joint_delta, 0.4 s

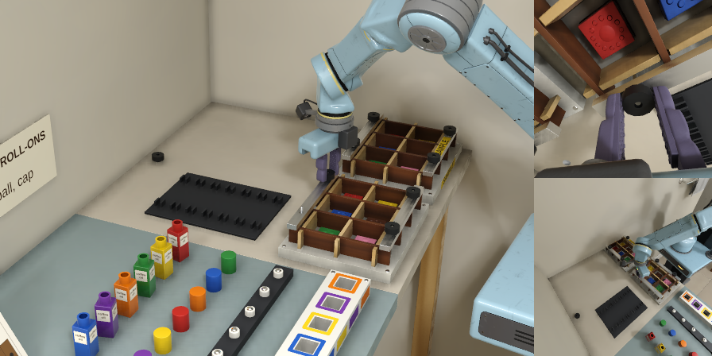R joints -46 45 -56 113 34 59 137, 520 54 78, 0 0 -100, 20 98 0, 25. Torso joints 455. Camera -123 1366 855, 45 -75 -48, -86 -52 1

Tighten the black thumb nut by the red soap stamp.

R501501501500501499499511
